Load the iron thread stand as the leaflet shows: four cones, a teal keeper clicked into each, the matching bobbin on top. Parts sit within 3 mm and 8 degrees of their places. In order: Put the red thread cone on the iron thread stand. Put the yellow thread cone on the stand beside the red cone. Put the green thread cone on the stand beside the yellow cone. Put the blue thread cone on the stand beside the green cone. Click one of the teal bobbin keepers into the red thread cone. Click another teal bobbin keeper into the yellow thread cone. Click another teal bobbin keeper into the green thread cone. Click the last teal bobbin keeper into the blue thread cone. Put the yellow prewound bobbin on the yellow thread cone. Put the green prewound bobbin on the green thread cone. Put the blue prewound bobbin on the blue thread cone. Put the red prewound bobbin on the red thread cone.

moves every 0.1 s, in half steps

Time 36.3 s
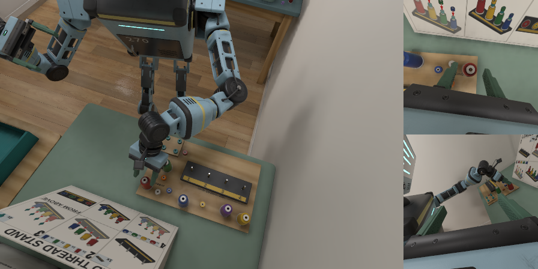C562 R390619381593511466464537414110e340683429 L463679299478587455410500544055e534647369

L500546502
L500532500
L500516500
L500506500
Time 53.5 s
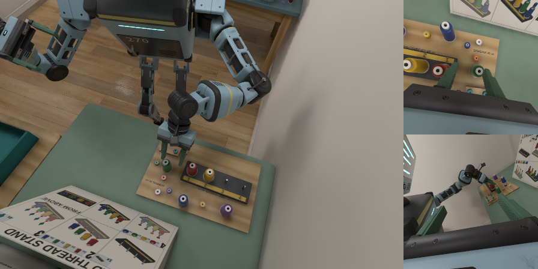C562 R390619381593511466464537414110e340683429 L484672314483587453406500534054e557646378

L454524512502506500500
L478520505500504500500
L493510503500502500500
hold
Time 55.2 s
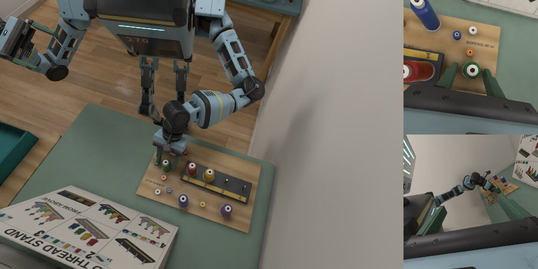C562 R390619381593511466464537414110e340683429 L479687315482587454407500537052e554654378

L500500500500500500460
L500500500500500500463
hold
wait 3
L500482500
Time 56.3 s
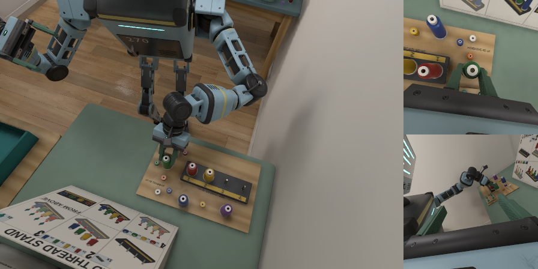C562 R390619381593511466464537414110e340683429 L481676315482587454407500536034e555648377

L565428484500498500500
L587454477500496500500
L600478474500494500500
L605496473e554484535
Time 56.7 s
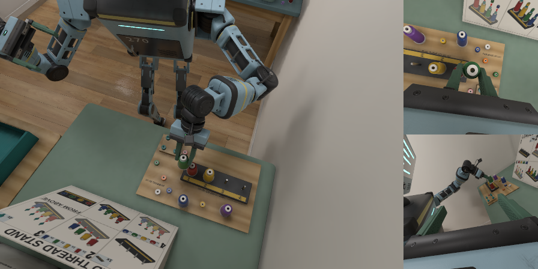C562 R390619381593511466464537414110e340683429 L499663310483587453406500534034e564642380

L605500473500496500500
L605500473500496500500
L605506473500496500500
L596516475500496500500
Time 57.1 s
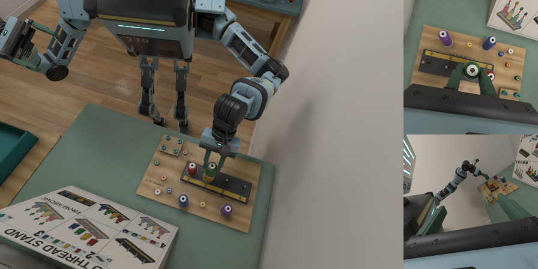C562 R390619381593511466464537414110e340683429 L519663305484587453405500532034e573640388

L583526478500496498500
L555532486
L526532494498498500500
L509520498
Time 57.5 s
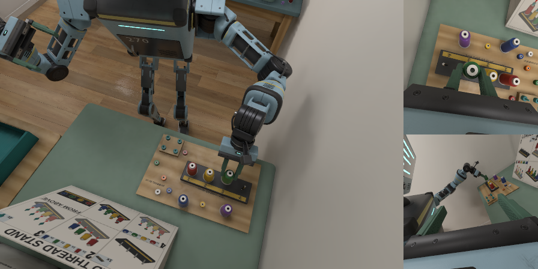C562 R390619381593511466464537414110e340683429 L534668301486587453404500529034e577641392

hold
hold
L500500500
hold
L500504500
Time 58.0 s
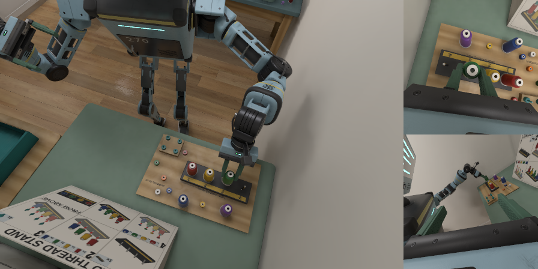C562 R390619381593511466464537414110e340683429 L534670300486587453404500529034e577642392

L500510502
L500512500
L500514500
L500524500
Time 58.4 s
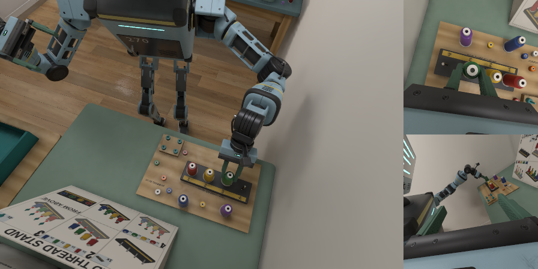C562 R390619381593511466464537414110e340683429 L534673300486587453404500529034e577643392

L500534500
L500538500
L500536500
L500528500
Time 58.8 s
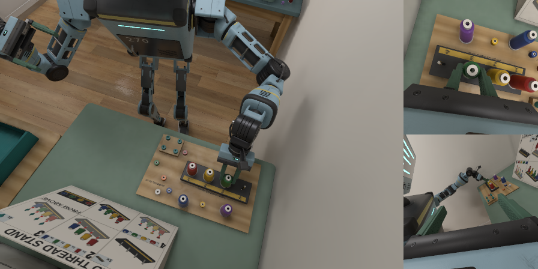C562 R390619381593511466464537414110e340683429 L534680300486587453404500529034e577645393

L500518500
hold
hold
L500502500500500500520
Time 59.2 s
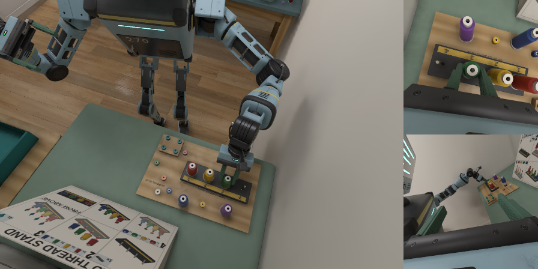C562 R390619381593511466464537414110e340683429 L534682300486587452404500529034e577646394

hold
hold
hold
L500496500
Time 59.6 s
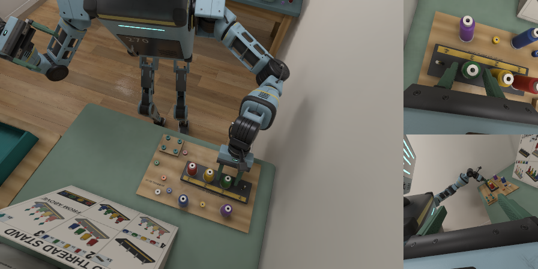C562 R390619381593511466464537414110e340683429 L534683300486587453404500529054e577646394

L500480500
L496462499
L478444491500498500500
L455438479
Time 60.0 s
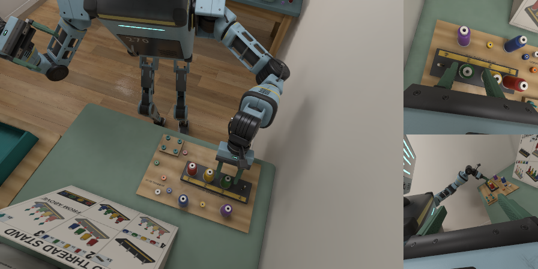C562 R390618381593511466464537414110e340683429 L531673299486587452404500528054e576644392

L430454467498496502500
L413478459498494502500
L404496455498494500500
L404504455498496500500
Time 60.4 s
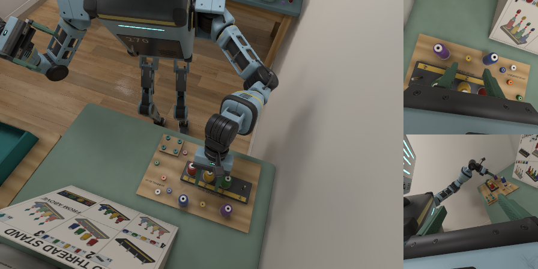C562 R390619381593511466464537414110e340683429 L515669292487586451403500525054e563643380

L411512459496496501500
L420518465496496501500
L444524475498496500500
L469524485
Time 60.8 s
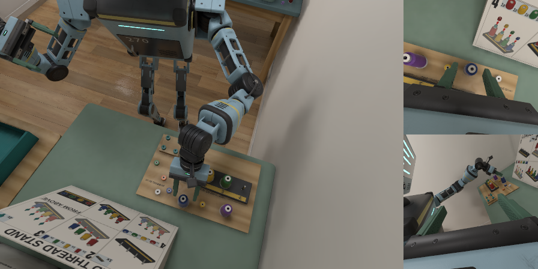C562 R390619381593511466464537414110e340683429 L497674284489585449402500522054e548644372

L487516493
hold
hold
hold
L500518502
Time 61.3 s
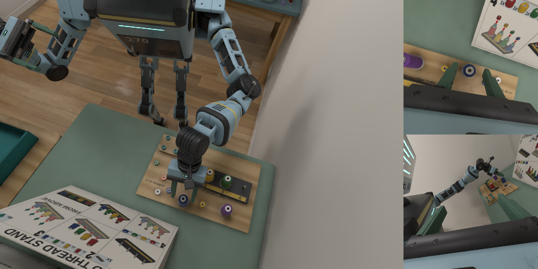C562 R390619381593511466464537414110e340683429 L496675284489585449402500522054e547645372

L500538502
L502550500
L502548500
L500534500
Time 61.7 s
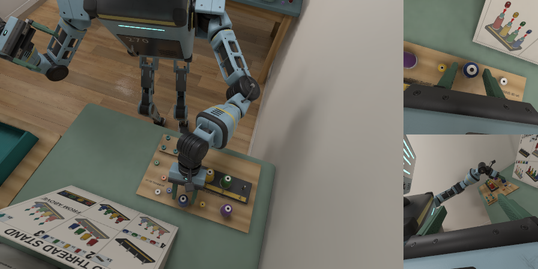C562 R390619381593511466464537414110e340683429 L497684284489585449402500522054e547649373

L500516500
L500504500
L500502500
L500500500500500500460
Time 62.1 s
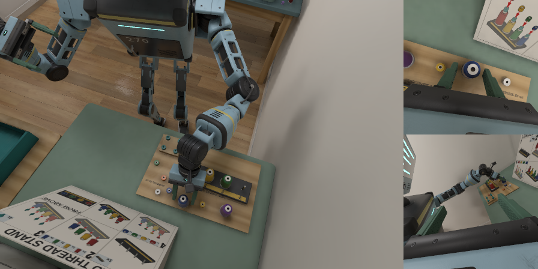C562 R390619381593511466464537414110e340683429 L497686284489585449402500522054e547650374

L500500500500500500460
L500500500500500500460
L500500500500500500465
hold
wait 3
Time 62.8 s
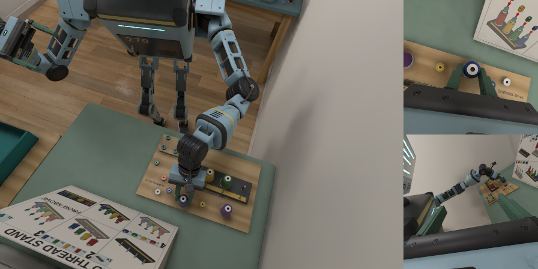C562 R390619381593511466464537414110e340683429 L497686284489585449402500522034e547650374

L500484500
L506466501
L525450506
L549444511e542470512
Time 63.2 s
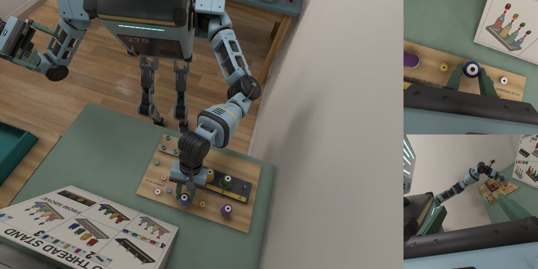C562 R390619381593511466464537414110e340683429 L499680284489585449402500522034e549647374

L572448517
L584454519500498500500
L590460521
L592462521
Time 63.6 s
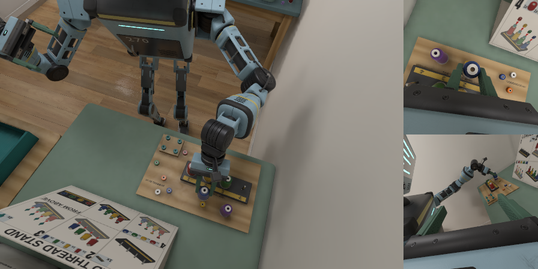C562 R390619381593511466464537414110e340683429 L516670288489585448402500521034e561642379

L594464522
L592466521500498500500
L592470521
L592480521
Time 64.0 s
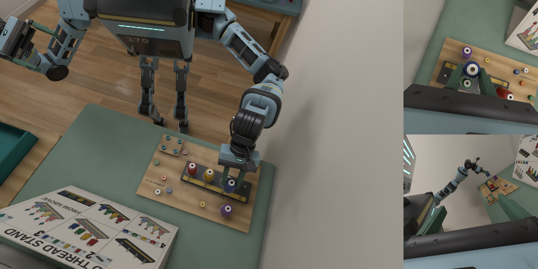C562 R390619381593511466464537414110e340683429 L536662292489585448402500520034e573639387

L582508517
L563536512
L535544508500498500500
L514536503
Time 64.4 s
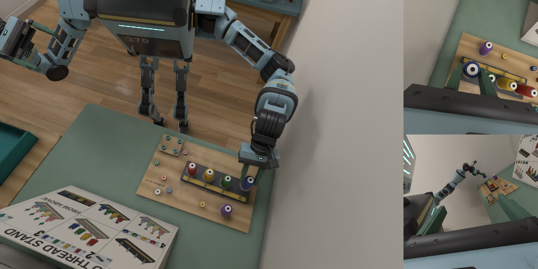C562 R390619381593511466464537414110e340683429 L550667295490585448402500520034e579640394

L502520500
hold
hold
L500504500
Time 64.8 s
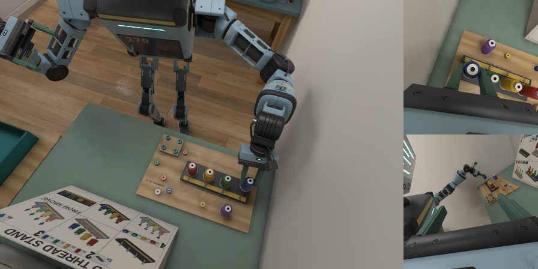C562 R390619381593511466464537414110e340683429 L550670295490585448402500520034e580641395

L498510500
L498514500
L500516500
L500524500
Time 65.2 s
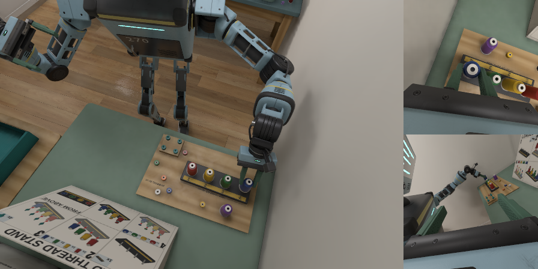C562 R390619381593511466464537414110e340683429 L550673295490585448402500520034e580642395

L500532500
L500538500
L500536500
L500528500
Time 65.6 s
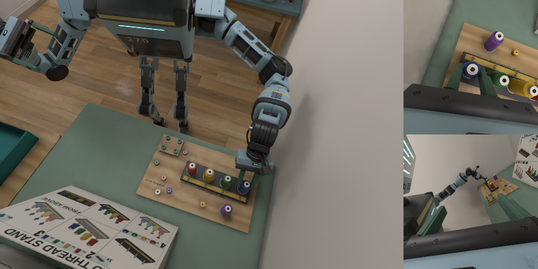C562 R390619381593511466464537414110e340683429 L550680295490585448402500520034e579644396

L500516500
L500506500
L500502500
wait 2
L500502500502500500520
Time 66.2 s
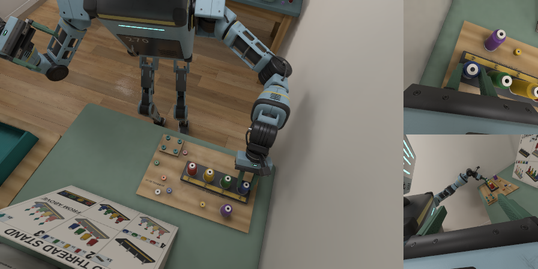C562 R390619381593511466464537414110e340683429 L550682295490585448402500520034e579645396

hold
hold
hold
L500490500
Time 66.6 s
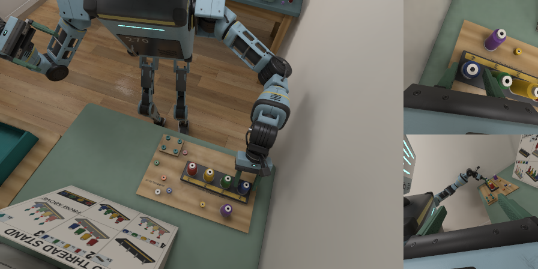C562 R390619381593511466464537414110e340683429 L550682295490585449402500520054e579645396

L500474500
L490454506500502500500
L473440518500504500500
L451446536500506500500
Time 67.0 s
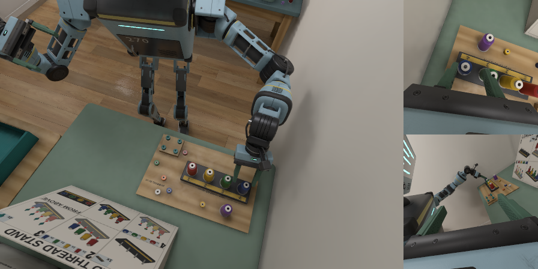C562 R390619381593511466464537414110e340683429 L547674297489585449402500521054e580642395

L429470549502508498500
L417494557504508499500
L413508558504508499500e502502502
L412514560504510501500
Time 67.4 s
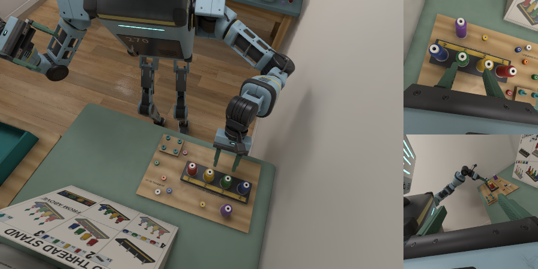C562 R390619381593511466464537414110e340683429 L528671310487586451404501527054e581642396

L414516562504510501500
L414516560504510499478
L413514558502508498500
L412514560502508500500
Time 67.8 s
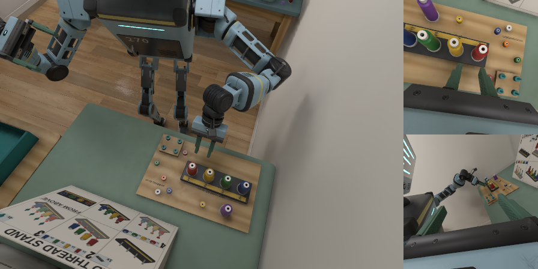C562 R390619381593511466464537414110e340683429 L510674324484587454406501534032e578645394

L414516560504510501500
L414516560504510499500
L412514560502508498500e461516466
L415514556502508498500e459514466
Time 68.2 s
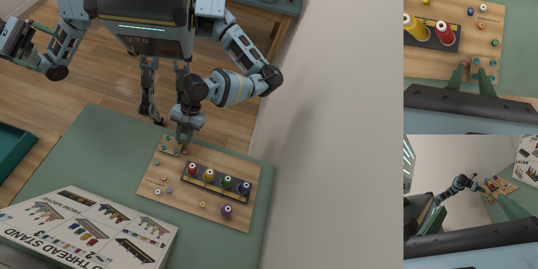C562 R390619381593511466464537414110e340683429 L493677335482588456408501539032e571649389

L424514552502508498500
L439514543502508500500
L456516531502506500500
L476512517502502500500
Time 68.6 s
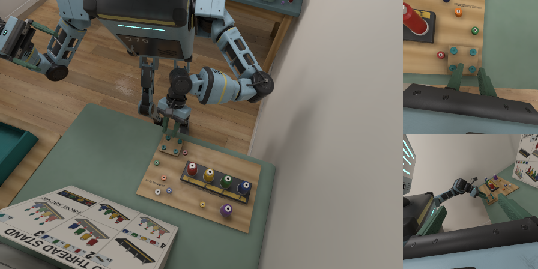C562 R390619381593511466464537414110e340683429 L480680345480589458410501544032e563653384

hold
hold
hold
L495504495
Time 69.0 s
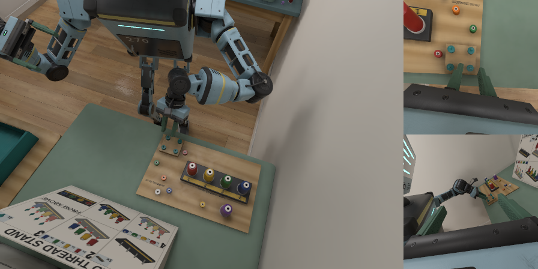C562 R390619381593511466464537414110e340683429 L479681346480589459410500544032e562653383

L492508490
L494516492
L499524496
L500530500
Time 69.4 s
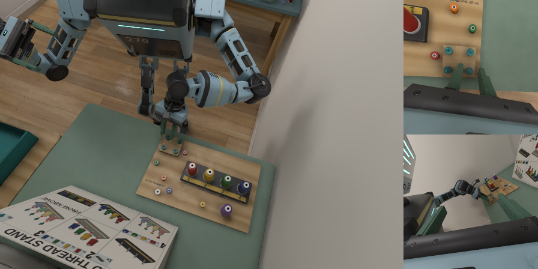C562 R390619381593511466464537414110e340683429 L478685344480589459410500544032e561655383

L502534500
L500526500
L500514500
L500506500
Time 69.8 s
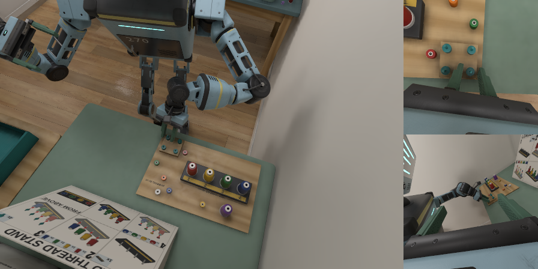C562 R390619381593511466464537414110e340683429 L478689344480589459410500544032e561657385

hold
hold
L500500500500500500468
hold
hold
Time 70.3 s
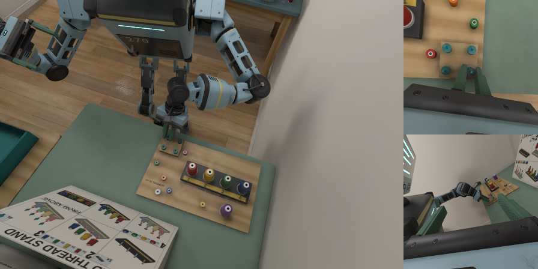C562 R390619381593511466464537414110e340683429 L478690344480589459410500544017e561657385

hold
hold
hold
L500482500
L503462497
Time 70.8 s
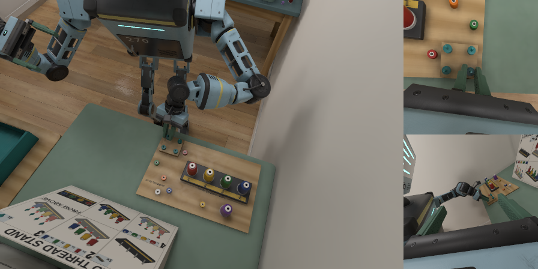C562 R390619381593511466464537414110e340683429 L478687344480589459410500544016e561657385

L518450475
L538448451500498500500
L552450434
L558454425500496500500
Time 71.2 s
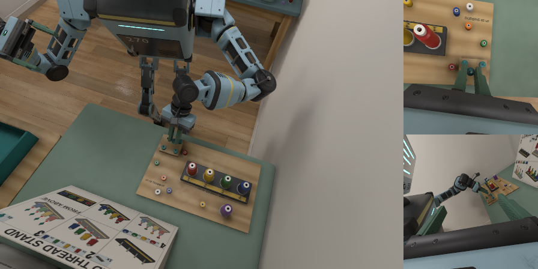C562 R390619381593511466464537414110e340683429 L486676333480589459410500543016e564651384

L559456421
L559460421500496500500
L556466425498496500500
L553476432
